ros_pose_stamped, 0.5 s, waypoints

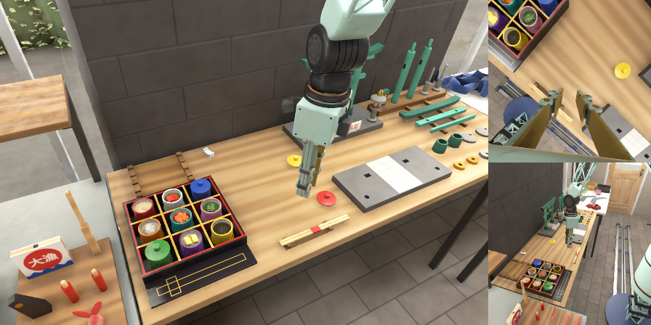R -46 -679 900, 2 0 -100, -81 -58 -2, 36. Base. Camera 349 -229 1468, -33 -68 -66, -90 43 1
pose: {position: {x: -0.0462, y: -0.6787, z: 0.8997}, orientation: {x: -0.889, y: 0.458, z: -0.008, w: 0.005}}
gripper: {position: 0.0363}
base: {forward: 0.0000, left: 0.0000, turn_left: 0.000}

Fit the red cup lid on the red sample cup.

pose: {position: {x: -0.1223, y: -0.6782, z: 0.8705}, orientation: {x: -0.889, y: 0.458, z: 0.000, w: 0.002}}
